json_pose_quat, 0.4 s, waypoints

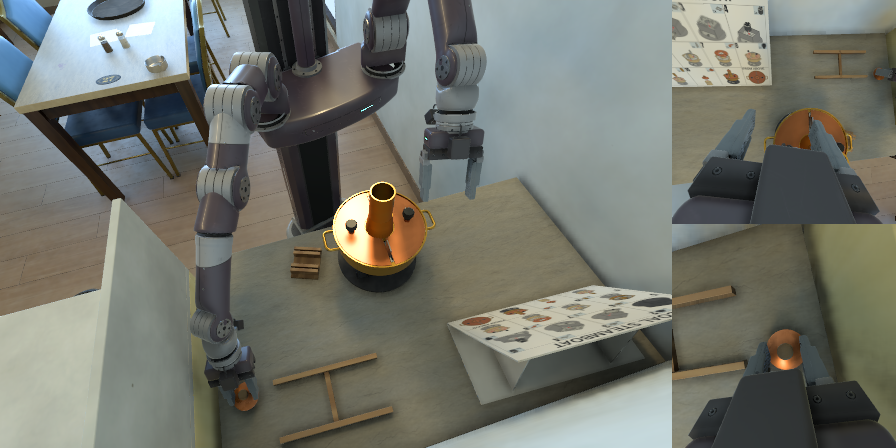R 573 -556 35, 45 -15 -88, -32 -95 0, 44. L 542 -10 364, 43 -25 -87, -50 -87 0, 78. Base. Camera 795 -389 877, -50 26 -83, 52 85 -5
{"right": {"position": [0.573, -0.556, 0.035], "rotation": [0.040, 0.957, -0.155, 0.240], "gripper": 0.044}, "left": {"position": [0.542, -0.010, 0.364], "rotation": [0.068, 0.934, -0.250, 0.248], "gripper": 0.078}, "base": [0.000, 0.000, 0.000]}

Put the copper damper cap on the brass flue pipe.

{"right": {"rotation": [0.041, 0.957, -0.157, 0.242], "gripper": 0.000}, "left": {"position": [0.541, -0.010, 0.364]}, "base": [0.001, 0.001, 0.000]}
